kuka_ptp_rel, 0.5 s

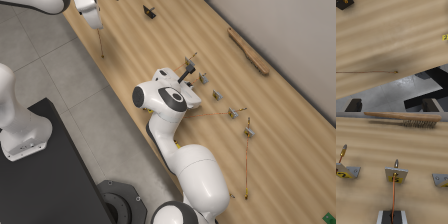R joints -8 77 67 89 -131 61 -85, 694 105 30, 76 7 -64, 9 -100 0, 4. L joints 61 -30 -71 135 -30 56 -190, 534 467 211, 7 -6 -100, -33 -94 3, 80. Camera 402 -320 954, 16 37 -91, 83 -55 -8

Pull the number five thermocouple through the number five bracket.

R: PTP_REL {A1 0.35, A2 2.26, A3 0.82, A4 -5.47, A5 0.40, A6 -3.90, A7 -6.12}
R: GRIP(5.5)
